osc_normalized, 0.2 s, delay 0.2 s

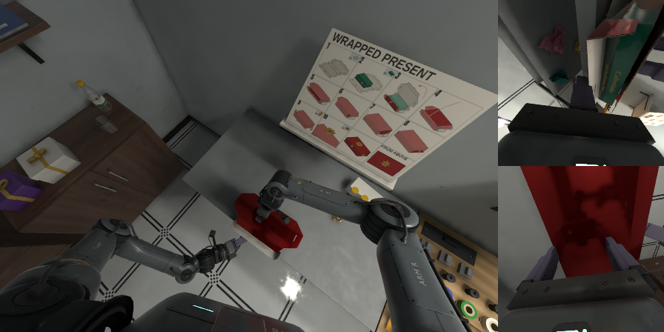R 342 -31 70, -9 4 -99, -93 36 10, 89. L 201 32 -4, 53 -62 -57, 37 -44 82, 0. Base. Camera 216 13 891, 37 9 -92, 24 -97 0

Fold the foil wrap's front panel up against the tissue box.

[0.000, 0.000, 0.000, 0.000, 0.000, 0.000, -0.89, 0.038, -0.016, 0.060, -0.036, -0.034, 0.000, 1.00, 0.000, 0.000, 0.000]
